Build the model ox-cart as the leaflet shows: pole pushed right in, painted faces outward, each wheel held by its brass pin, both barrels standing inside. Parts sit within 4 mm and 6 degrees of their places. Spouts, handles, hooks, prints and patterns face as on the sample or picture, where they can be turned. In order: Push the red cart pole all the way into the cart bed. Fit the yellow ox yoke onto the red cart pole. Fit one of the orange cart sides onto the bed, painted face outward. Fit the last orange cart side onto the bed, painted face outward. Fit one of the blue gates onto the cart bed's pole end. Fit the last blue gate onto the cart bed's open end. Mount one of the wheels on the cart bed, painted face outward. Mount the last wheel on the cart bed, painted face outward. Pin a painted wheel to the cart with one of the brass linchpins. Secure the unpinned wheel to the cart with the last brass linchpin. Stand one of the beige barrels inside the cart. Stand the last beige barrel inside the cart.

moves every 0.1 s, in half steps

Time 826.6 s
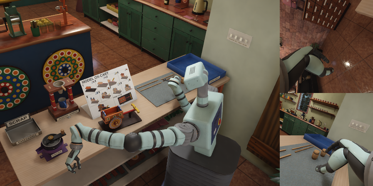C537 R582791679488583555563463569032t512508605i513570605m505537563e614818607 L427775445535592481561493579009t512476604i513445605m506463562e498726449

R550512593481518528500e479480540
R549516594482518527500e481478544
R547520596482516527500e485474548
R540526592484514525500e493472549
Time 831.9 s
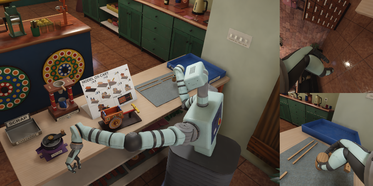C537 R586795705465587536572501569019t513517605i513560606m505538554e605809622 L427775445535592481561493579009t512476604i513445605m506463562e498726449

R435458434502464501500e466502479
R431462430502464501500e460502473
R429468429500464500500e457500471
R429472429499462502500e455496470
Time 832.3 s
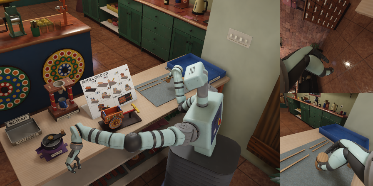C537 R572788691457586527554500584019t513517605i513560606m505538554e597809617 L427775445535592481561493579009t512476604i513445605m506463562e498726449

R429474429499462502500e456494468
R428474428499462502500e456492468
R428476428500460500500
R429478429500462500500
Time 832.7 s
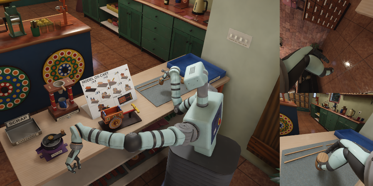C537 R556783675451586514527500596019t513517605i513560606m505538554e588808609 L427775445535592481561493579009t512476604i513445605m506463562e498726449

R429478429499462502500
R428478428499462502500e462486468
R428478428499462502500e470486474
R429480429499462502500e477488483
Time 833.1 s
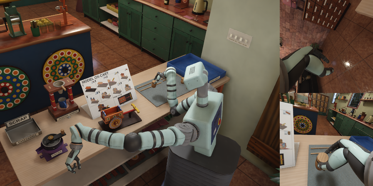C537 R537779656449586497495500600019t513517605i513560606m505538554e579805601 L426775445535592481561493579009t512476604i513445605m506463562e498726449

R428480431500462500500e485490495
R428480431500462500500e486488498
R429482429499464502500e486488501
R428482428499464502500e486488507
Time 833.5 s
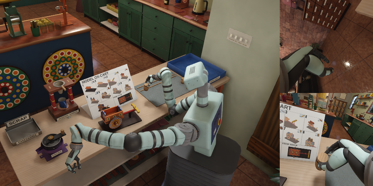C537 R520775639452586484467499594019t513517605i513560606m505538554e575803600 L426775445535592481561493579009t512476604i513445605m506463562e498726449

R426482429499462502500e487484515
R428482431499464502500e494482535
R426482429499464502500e500478555
R428484431499464502500e499470565
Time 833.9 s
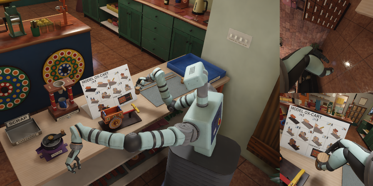C537 R503771623459587472442499582019t513517605i513560606m505538554e573798606 L426775445535592481561493579009t512476604i513445605m506463562e498726449

R429484429497466503500e495458567
R428484428497466503500e485454548
R426486429497466500500e470456514
R426486429499468502500e465452504
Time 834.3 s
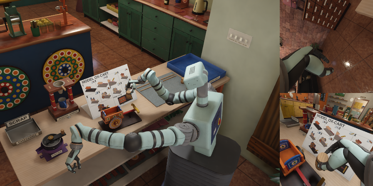C537 R487769606468586462423500564019t513517605i513560606m505538554e569789615 L426775445535592481561493579009t512476604i513445605m506463562e498726449

R428486428499468502500e465450504
R428488428497470503500e463444500
R426490429497470503500e462442492
R426494429499470502500e460436482
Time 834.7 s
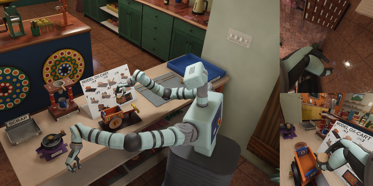C537 R470767589478586455410500544019t513517605i513560606m505538554e560776614 L426775445535592481561493579009t512476604i513445605m506463562e498726449

R426500426499472502500e462430480
R429506432499474504500e464426477
R448516453499480504500e474446478
R468522473499486502500e484472476
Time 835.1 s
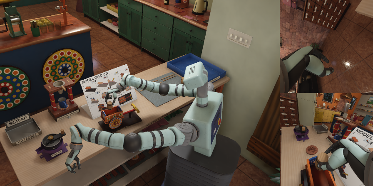C537 R456770576486586452404499526019t513517605i513560606m505538554e553762609 L426775444535592481561493579009t512476604i513445605m506463562e498726449

R485520490499494502500
R496514499
R502506501499500502500
hold
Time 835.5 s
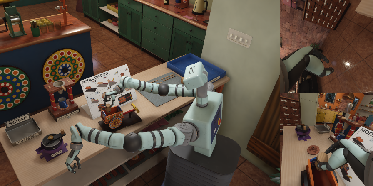C537 R455774575487586451403499524019t513517605i513560606m505538554e552762607 L426775445535592481561493579009t512476604i513445605m506463562e498726449

hold
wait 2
R506496502
R507494504
hold
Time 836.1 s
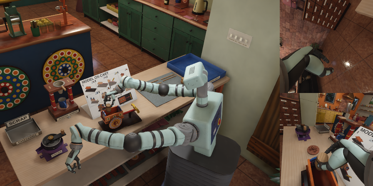C537 R455773575487586451403499525019t513517605i513560606m505538554e552762607 L426775445535592481561493579009t512476604i513445605m506463562e498726449

R504496501
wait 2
R503502500
R502508501503500500500
R503516503
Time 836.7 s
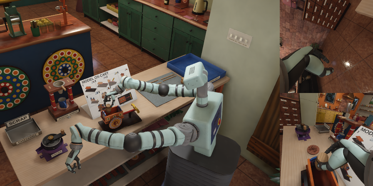C537 R455774575487586451403499525019t513517605i513560606m505538554e552762607 L426775445535592481561493579009t512476604i513445605m506463562e498726449

R504524501
R506526500
R504526501
R504526501
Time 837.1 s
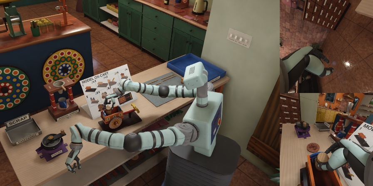C537 R455781575487587452403499525019t513517605i513560606m505538554e553766607 L426775445535592481561493579009t512476604i513445605m506463562e498726449

R504526501
R504524498
R506522500
R504516501
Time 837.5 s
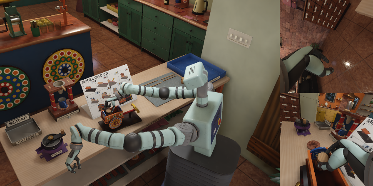C537 R455787575487587452403499525019t513517605i513560606m505538554e554769607 L426775445535592481561493579009t512476604i513445605m506463562e498726449

R504508501
R504502501
hold
hold
Rt500505499i500494498
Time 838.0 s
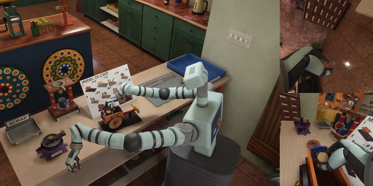C537 R455789575487587452403499525019t513517605i513560606m505538554e554770607 L426775445535592481561493579009t512476604i513445605m506463562e498726449

Rt500502500i500498500
Rt500499500i500501500
Rt500499500i500501500
Rt500498500i500502500
Rt500497500i500502500
Rt500495500i500506500m500500501
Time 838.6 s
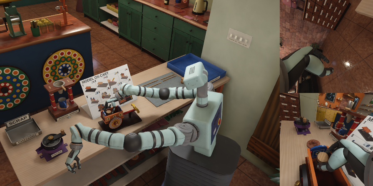C537 R455789575487587452403499525022t513515605i513562606m505538554e554770607 L426775445535592481561493579009t512476604i513445605m506463562e498726449

Rm500499504
Rt500498500m500500505
Rm500500505
R504494501m500500505
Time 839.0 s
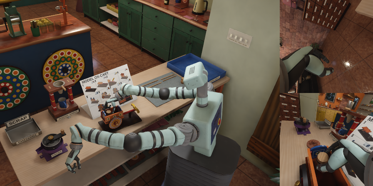C537 R455789575487587452403499525028t513511605i513567606m505537559e554770607 L426775445535592481561493579009t512476604i513445605m506463562e498726449

R506482508
R507468516t500498500i500502500
R510456522t500497500i500503500
R518448528501500498500
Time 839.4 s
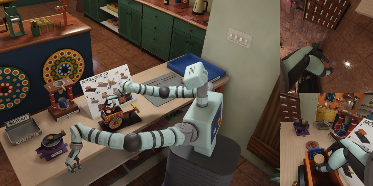C537 R456783578487587452403499525030t513510605i512569606m505537562e554768609 L426775445535592481561493579009t512476604i513445605m506463562e498726449

R539452547504502498500
R560462562507502498500
R575476569507502498500
R582486573505502497500
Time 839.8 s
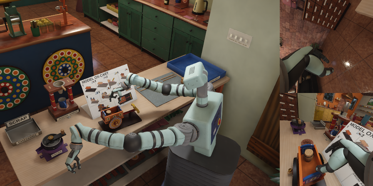C537 R467776590487589456404499526032t513509605i512570606m505537562e561770621 L426775445535592481561493579009t512476604i513445605m506463562e498726449

R584492574507502495500
R582496573507502495500
R582500573507502495500
R582500573508502497500
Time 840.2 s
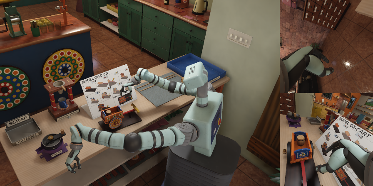C537 R485775607488591461404500528032t513509605i512570606m505537562e574774635 L426775445535592481561493579009t512476604i513445605m506463562e498726449

R582502573508504497500
R585504573507504495500
R585504573507502495500
R582504573507502495500
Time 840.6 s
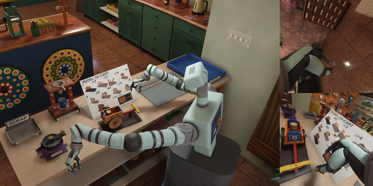C537 R503776623489594467405500531032t513509605i512570606m505537562e592775646 L427775445535592481561493579009t512476604i513445605m506463562e498726449

R582506573507502495500e578502529
R584506571508502497500e577502524
R584506571508502497500e580498521
R582508573507502495500e581498516
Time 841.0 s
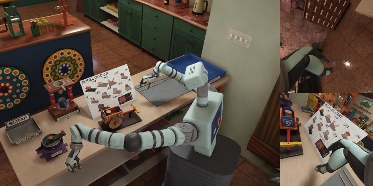C537 R519778637490596472405500533032t513509605i512570606m505537562e610775652 L427775445535592481561493579009t512476604i513445605m506463562e498726449

R582508573507504495500e579496509
R584510571508504497500e577498505
R584510571508502497500e574498500
R584510571507502495500e569500496
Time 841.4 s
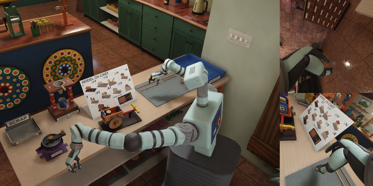C537 R536780653492597478406500535032t513509605i512570606m505537562e629774653 L427775445535592481561493579009t512476604i513445605m506463562e498726449

R582508573508504497500e563500491
R581510572508504497500e557504488
R582512570508504497500e551506486
R584512571508502497500e547508485
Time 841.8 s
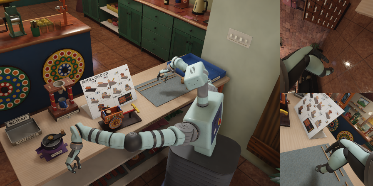C537 R556783671493598484407500537032t513509605i512570606m505537562e642775650 L427775445535592481561493579009t512476604i513445605m506463562e498726449

R584512571507502495500e539508486
R584514571507504495500e533508486
R584514571508504497500e527508486
R584514571508504497500e520508488
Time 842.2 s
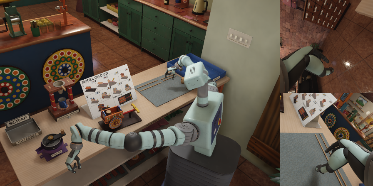C537 R574786687495599489408500539032t513509605i512570606m505537562e651778647 L427775445535592481561493579009t512476604i513445605m506463562e498726449

R582516570508502497500e515508492
R582518570508502497500e511506493
R582520570507504495500e504504495
R581522569507504495500
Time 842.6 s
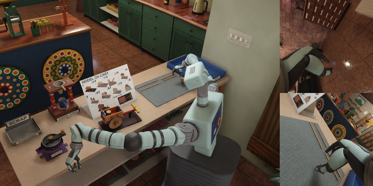C537 R592790703497600494409500540032t513509605i512570606m505537562e654779645 L427775445535592481561493579009t512476604i513445605m506463562e498726449

R579528568507504498500
R575532564507502498500
R559536548505502497500
R541534532504502495500
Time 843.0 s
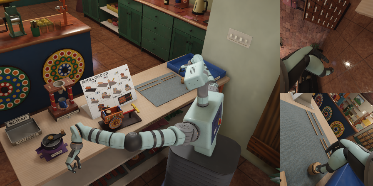C537 R606796715498600498409499541032t513509605i512570606m505537562e653779645 L427775445535592481561493579009t512476604i513445605m506463562e498726449

R523524517503502497500
R509514505
hold
hold
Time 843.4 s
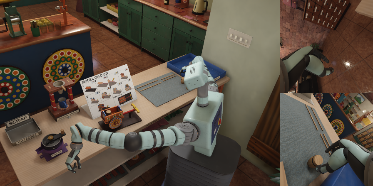C537 R610801719499600499409500542032t513509605i512570606m505537562e652780645 L427775445535592481561493579009t512476604i513445605m506463562e498726449

R501498498
hold
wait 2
R500496497
R498496496
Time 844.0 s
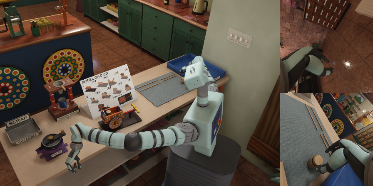C537 R610801718499600499409500542032t513509605i512570606m505537562e652780645 L427775445535592481561493579009t512476604i513445605m506463562e498726449

hold
hold
hold
R503508497
R503520497
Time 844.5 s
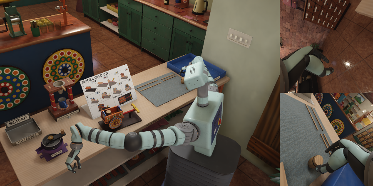C537 R610802718499600499409500542032t513509605i512570606m505537562e652780645 L427775445535592481561493579009t512476604i513445605m506463562e498726449

R501524498
R503524500501500498500
R501518498
R501510498
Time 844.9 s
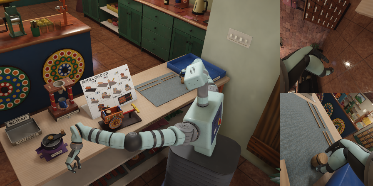C537 R610808718500600500409500542032t513509605i512570606m505537562e652783644 L427775445535592481561493579009t512476604i513445605m506463562e498726449

R501502498
hold
Rt500502500i500498500
Rt500504500i500496500
hold
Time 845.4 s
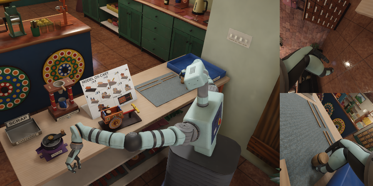C537 R610809718500600500409500542030t513510605i513568606m505537562e652783644 L427775445535592481561493579009t512476604i513445605m506463562e498726449

Rt500504500i500495500
Rt500504500i500495500
Rt500504500i500494500
Rt499504500i500493500
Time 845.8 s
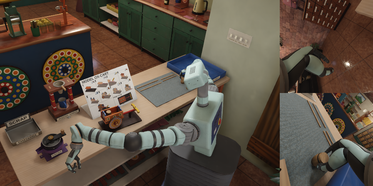C537 R610809718500600500409500542023t513515605i513563606m505537562e652783644 L427775445535592481561493579009t512476604i513445605m506463562e498726449

Rt499505500i500493500
Rt500502500i500498500
Rt501505499i501495499
Rt501508498i501492498m500500497
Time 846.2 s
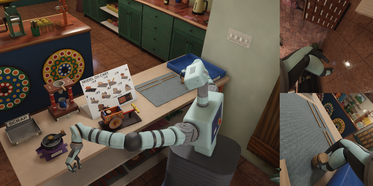C537 R610809718500600500409500542020t513516605i513560606m505537562e652783644 L427775445535592481561493579009t512476604i513445605m506463562e498726449

R501488498
R501476498t501509498i501491498
R503470497m500500497e498492506
R503470497e496492505
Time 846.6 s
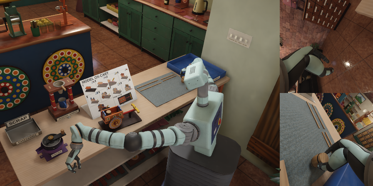C537 R610806718500600500409500542019t513517604i513559606m505537559e652782644 L427775445535592481561493579009t512476604i513445605m506463562e498726449

R501476498m500500497
R501484498
R501490498m500500498
hold
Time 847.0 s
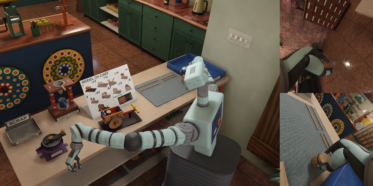C537 R610802718500600500409500542019t513517604i513559606m506537556e652780645 L427775445535592481561493579009t512476604i513445605m506463562e498726449

hold
hold
R494482492
R486466483
